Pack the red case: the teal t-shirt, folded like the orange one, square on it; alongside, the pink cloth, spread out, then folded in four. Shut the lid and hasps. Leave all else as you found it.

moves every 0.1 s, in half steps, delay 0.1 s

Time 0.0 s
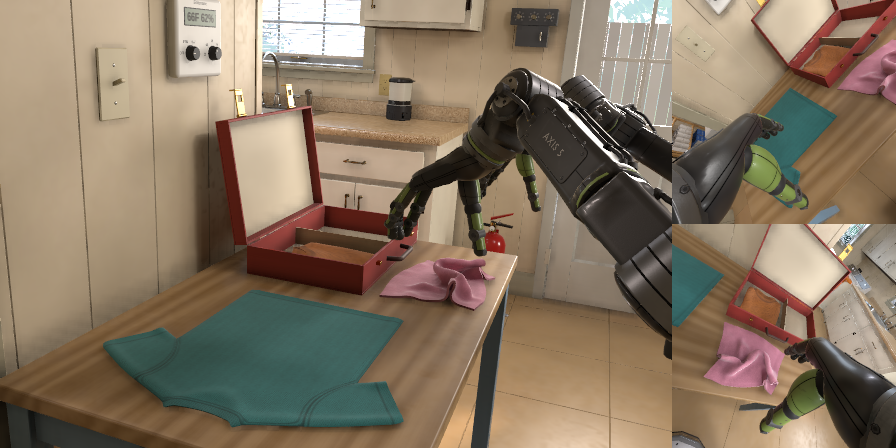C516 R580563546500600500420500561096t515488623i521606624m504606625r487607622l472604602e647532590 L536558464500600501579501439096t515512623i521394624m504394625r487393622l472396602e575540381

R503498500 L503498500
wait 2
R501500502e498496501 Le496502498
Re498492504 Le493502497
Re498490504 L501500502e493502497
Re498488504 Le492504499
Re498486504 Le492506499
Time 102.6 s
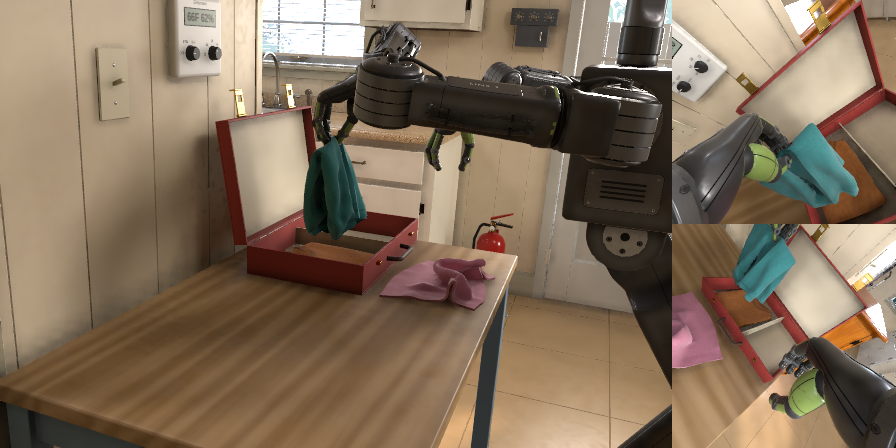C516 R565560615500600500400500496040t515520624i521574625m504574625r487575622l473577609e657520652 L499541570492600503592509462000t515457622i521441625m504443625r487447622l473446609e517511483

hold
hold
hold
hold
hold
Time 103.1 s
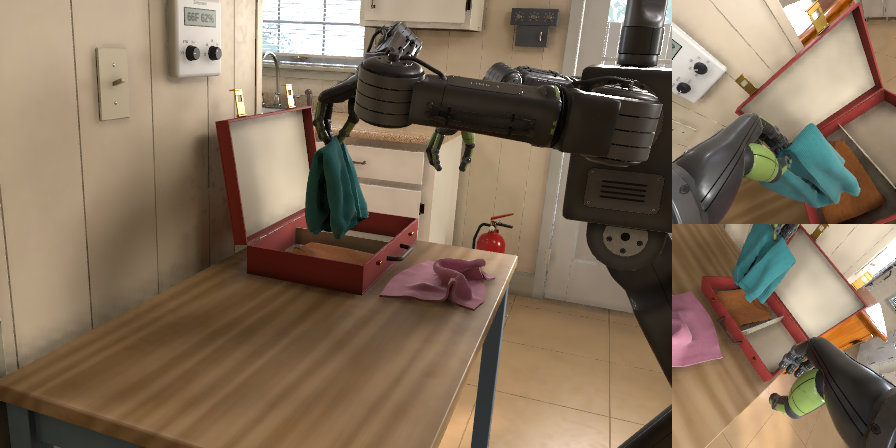C516 R565560616500600500400500496040t515520624i521574625m504574625r487575622l473576609e657520652 L500541570492600503592509462000t515457622i521441625m504443625r487447622l473446609e517511483

hold
hold
hold
hold
hold
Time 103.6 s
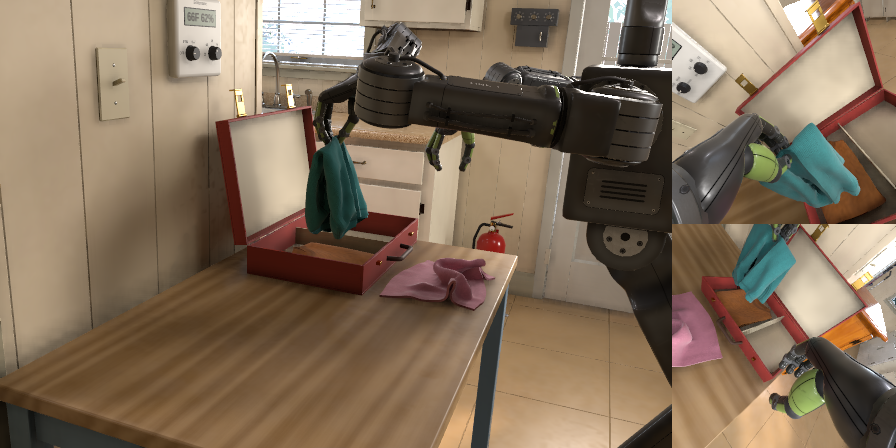C516 R565560616500600500400500496040t515520624i521574625m504574625r487575622l473576609e658520652 L500541570492600503592509462000t515457622i521441625m504444625r487447622l473446609e517511484

hold
hold
hold
hold
hold
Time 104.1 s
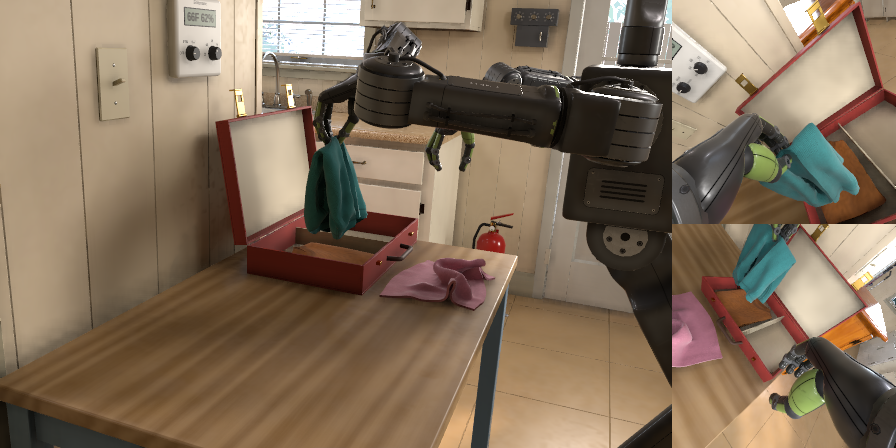C516 R565560616500600500400500496040t515520624i521574625m504574625r487575622l473576609e657520652 L500541570492600503592509462000t515457622i521441625m504443625r487447622l473446609e517511484

hold
hold
hold
hold
hold
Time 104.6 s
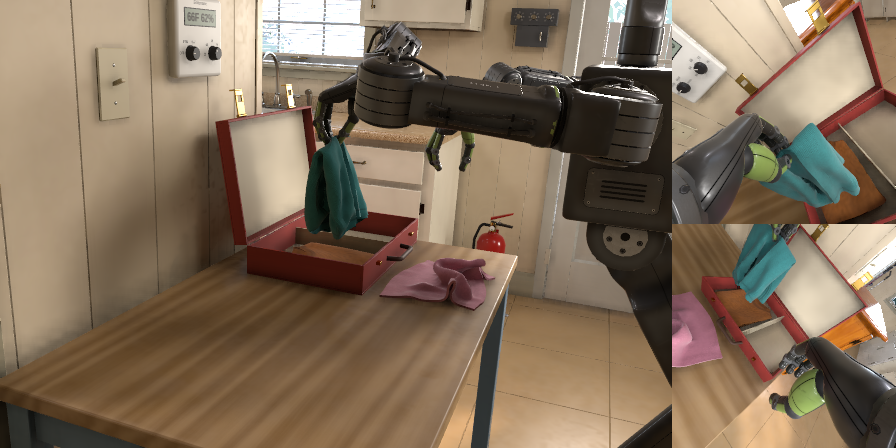C516 R565560616500600500400500496040t515520624i521574625m504574625r487575622l473576609e657520652 L500541570492600503592509462000t515457622i521441625m504443625r487447622l473446609e517511483

L496498501502500503500
L490498503503500508500
L484498505504500509500
L481498504507500513500
L477500506506500515500
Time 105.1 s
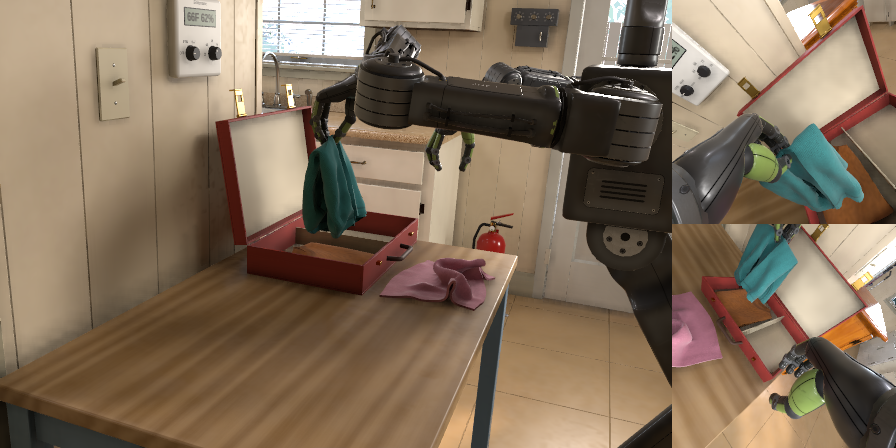C516 R565560616500600500400500496040t515520624i521574625m504574625r487575622l473576609e657520652 L497541571487599505591514462000t515456622i521441625m504443625r487447622l473446609e517511484

L476500508506500515500
L474500509507500517500
L473502507507500517500
L471502508508500519500
L471502508508500519500
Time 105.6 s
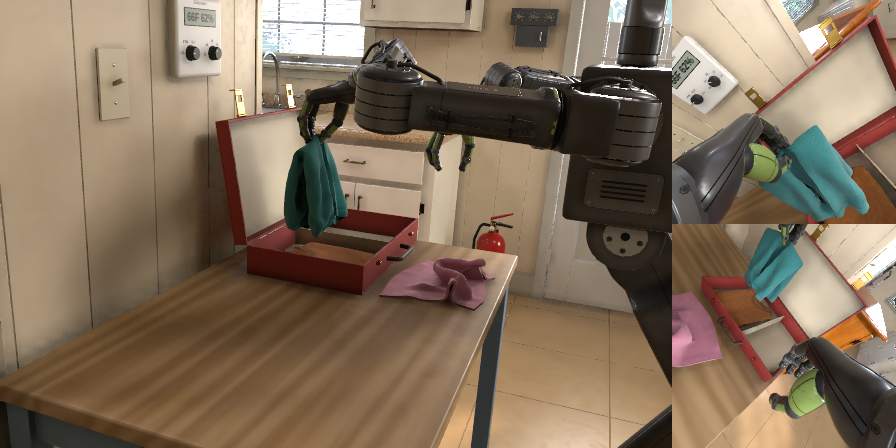C516 R565560616500600500400500496040t515520624i521574625m504574625r487575622l473576609e657520652 L489541575473596511588529463000t515456622i521441625m504443625r487447622l473446609e517514483

L471502508508500519500
L471504508508500519500
L473504507507500520500e500506500
L475506506507500520500
L477506506508500519500
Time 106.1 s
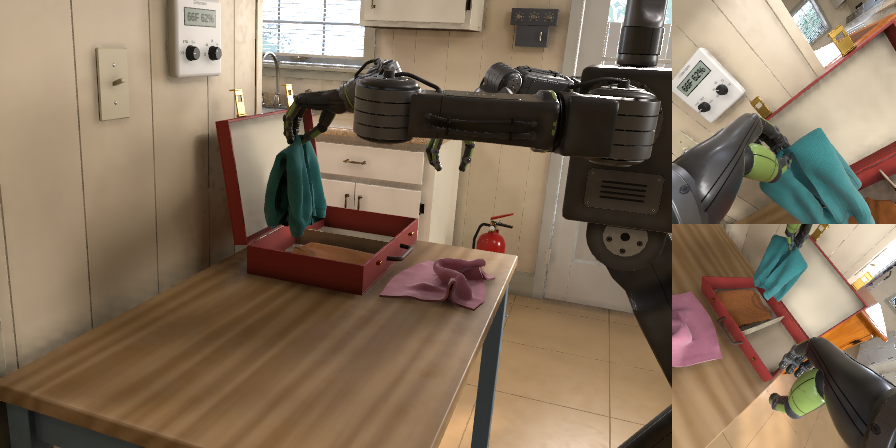C516 R565560616500600500400500496040t515520624i521574625m504574625r487575622l473576609e658520652 L480543578457588518582547466000t515456622i521441625m504443625r487447622l473446609e517517483

L480508507507500517500
L481508504506500515500
L481506504507500513500
L485506503505500511500
L491504501504500509500
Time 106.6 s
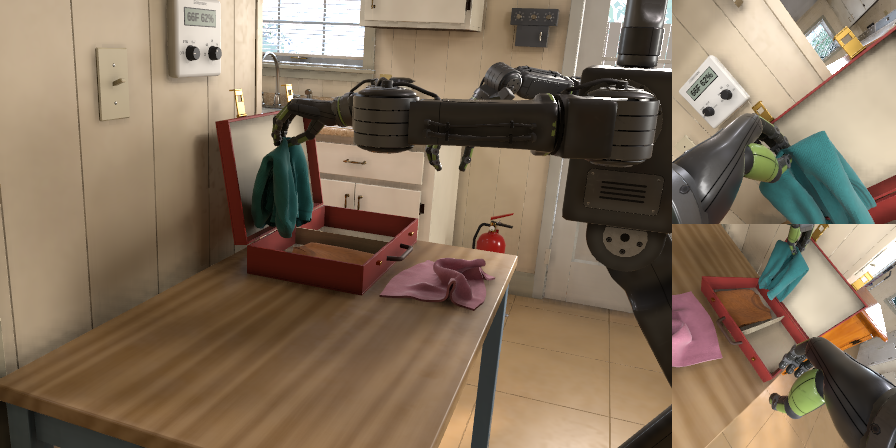C516 R565560616500600500400500496040t515520624i521574625m504574625r487575622l473576609e657520652 L474544581444580523574561470000t515456622i521441625m504443625r487447622l473446609e517521484

L496500498
hold
hold
hold
hold
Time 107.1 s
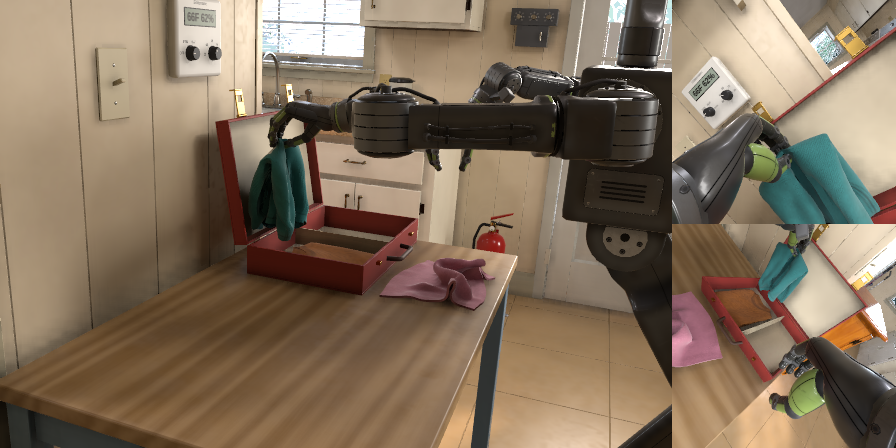C516 R565560616500600500400500496040t515520624i521574625m504574625r487575622l473576609e657520652 L472545581441577524571564471000t515456622i521441625m504443625r487447622l473446609e517523484

L499498496
hold
L500496497
hold
hold
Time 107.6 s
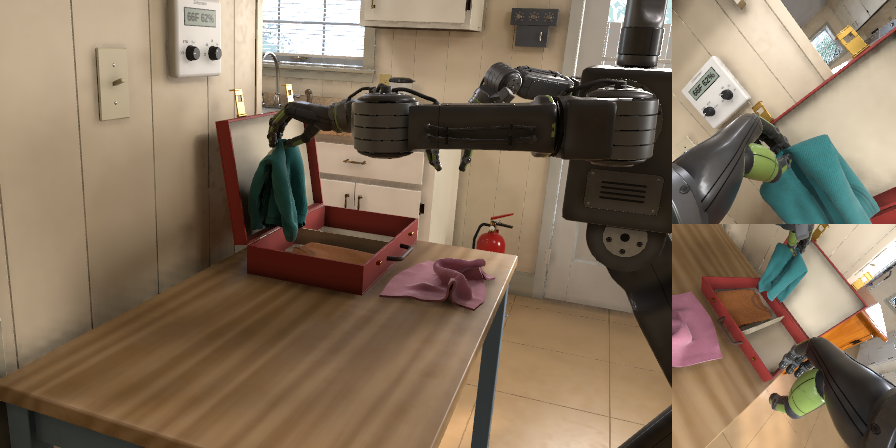C516 R565560616500600500400500496040t515520624i521574625m504574625r487575622l473576609e657520652 L472545581441577524571564471000t515456622i521441625m504443625r487447622l473446609e517523484

hold
hold
hold
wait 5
L500498497499500498500
L500498497498500494500
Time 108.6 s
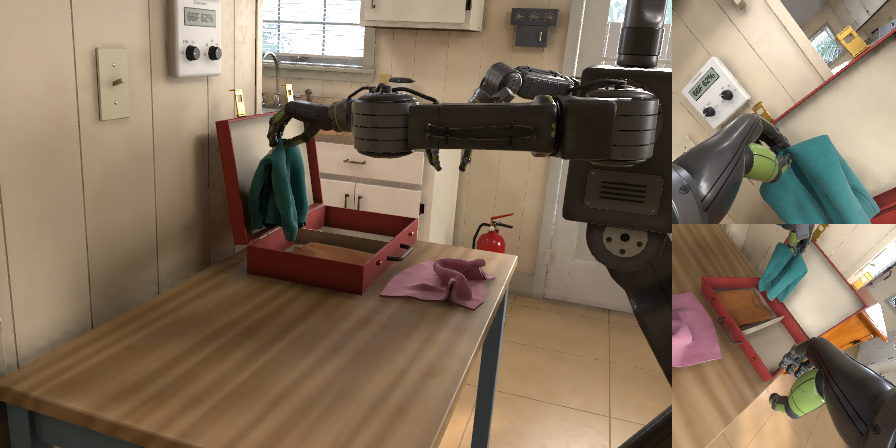C516 R565560616500600500400500496040t515520624i521574625m504574625r487575622l473576609e657520652 L472545581441577524571564471000t515456622i521441625m504443625r487447622l473446609e517523484

L500496497496500491500
L500496497495500489500
L499496498495500486500
L499498498495500486500
L502498499494500485500e500482507
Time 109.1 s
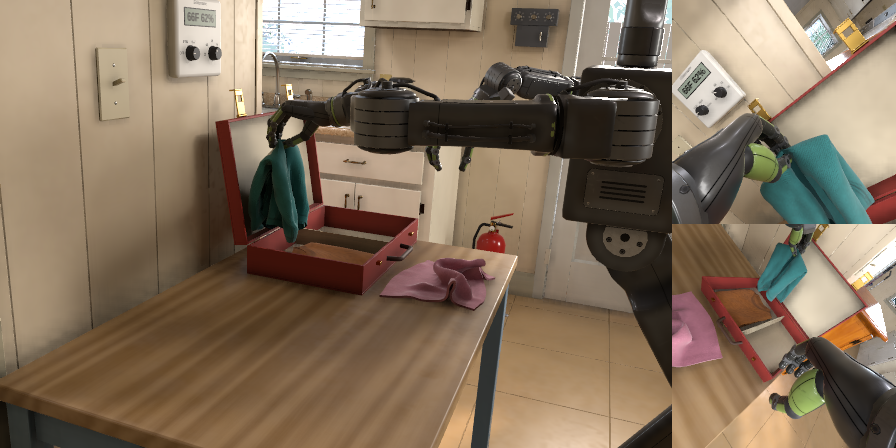C516 R565560616500600500400500496040t515520624i521574625m504574625r487575622l473576609e657520652 L472545581448583521577556469000t515456622i521441625m504443625r487447622l473446609e517521485

L502498499493500483500
L502496499494500482500
L502498499494500482500
L500498497494500482500
L499498498492500481500
